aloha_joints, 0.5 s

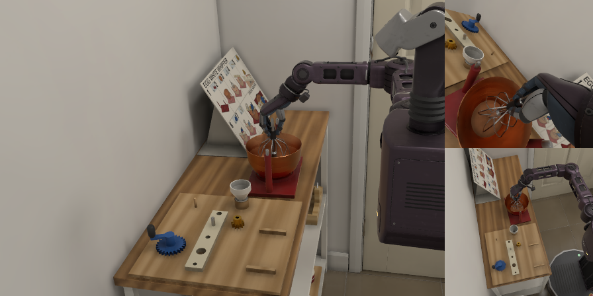R joints 91 90 -90 92 100 -54 -17, 450 -454 156, 1 1 -100, 96 27 1, 11, tips 13 25 104, 17 51 106, 3 47 105, -11 43 102, -23 45 91. Torso joints 622. Base. Camera 102 884 806, 32 -84 -45, -94 -31 -9
[1.581, 1.579, -1.578, 1.612, 1.752, -0.938, -0.297, 0.13, 0.013, 0.025, 0.104, 0.017, 0.051, 0.106, 0.003, 0.047, 0.105, -0.011, 0.043, 0.102, -0.023, 0.045, 0.091, 0.622, 0.000, 0.000, 0.000]

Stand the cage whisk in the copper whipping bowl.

[1.555, 1.578, -1.595, 1.610, 1.757, -0.896, -0.309, 0.00, 0.014, 0.035, 0.101, 0.017, 0.044, 0.103, 0.004, 0.044, 0.103, -0.011, 0.043, 0.102, -0.023, 0.044, 0.091, 0.622, 0.000, 0.000, 0.000]
